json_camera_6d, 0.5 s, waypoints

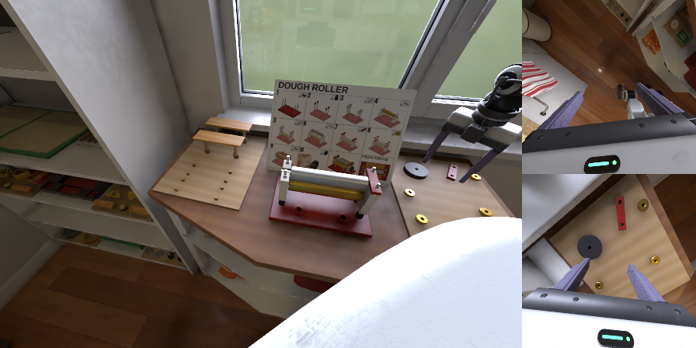R 551 -18 597, 6 68 73, 56 58 -59, 91. L -439 212 213, 0 71 71, 80 -43 43, 128. Head -30 45. Camera 1364, 0 -71 -71
{"right": {"position": [0.551, -0.018, 0.597], "rotation": [0.825, -0.448, 0.345, 0.562, 0.585, -0.585], "gripper": 0.091}, "left": {"position": [-0.439, 0.212, 0.213], "rotation": [-0.606, -0.562, 0.562, 0.795, -0.429, 0.428], "gripper": 0.128}, "head": [-0.522, 0.786]}

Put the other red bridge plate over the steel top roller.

{"right": {"position": [0.636, -0.014, 0.646], "rotation": [0.647, -0.643, 0.410, 0.755, 0.463, -0.465], "gripper": 0.091}, "left": {"position": [-0.439, 0.212, 0.213], "rotation": [-0.606, -0.562, 0.563, 0.795, -0.429, 0.429], "gripper": 0.128}, "head": [-0.520, 0.785]}
